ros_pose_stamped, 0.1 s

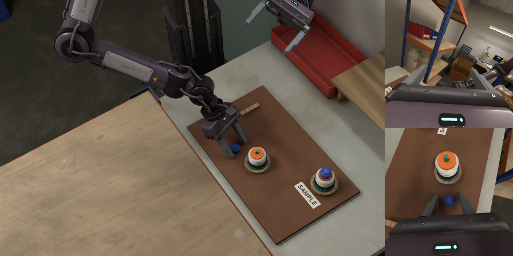R 364 -68 32, 45 24 -86, 47 -88 0, 52. L 316 58 378, 48 -88 -7, -82 -47 31, 110. Base. Camera 1231 -412 1429, -57 15 -81, 38 92 -10
right_pose: {position: {x: 0.3643, y: -0.0681, z: 0.0317}, orientation: {x: -0.935, y: -0.233, z: -0.258, w: 0.066}}
right_gripper: {position: 0.0516}
left_pose: {position: {x: 0.3163, y: 0.0577, z: 0.3785}, orientation: {x: 0.681, y: -0.268, z: 0.523, w: 0.437}}
left_gripper: {position: 0.1100}
base: {forward: 0.0000, left: 0.0000, turn_left: 0.000}

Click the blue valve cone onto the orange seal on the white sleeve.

right_pose: {position: {x: 0.3647, y: -0.0685, z: 0.0306}, orientation: {x: -0.935, y: -0.233, z: -0.259, w: 0.065}}
right_gripper: {position: 0.0116}
left_pose: {position: {x: 0.3159, y: 0.0574, z: 0.3786}, orientation: {x: 0.681, y: -0.268, z: 0.523, w: 0.437}}
